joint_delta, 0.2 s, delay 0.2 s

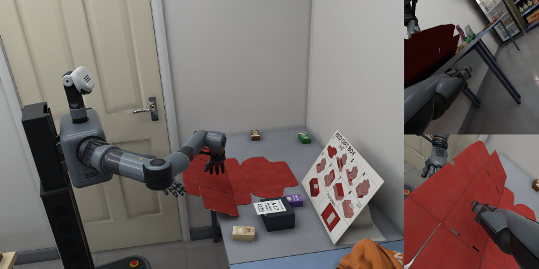R joints 62 72 -62 108 94 -71 -22, 546 -225 878, -12 -33 -94, 32 88 -35, 28, tips 58 103 74, 33 143 97, 6 153 102, -22 144 97. L joints -4 44 -42 122 57 -33 -35, 388 39 679, 14 -33 -93, -35 86 -36, 28, tips 58 -103 74, 33 -143 96, 6 -153 101, -22 -144 97. Torso joints 580. Base. Camera 74 -1518 1770, 28 86 -43, 93 -35 -8

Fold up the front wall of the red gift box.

R460466471521429554552499t500500500i500500500m500500500r500500499 L500500500500500500499499i500500499m500501500r500500500 B500500500
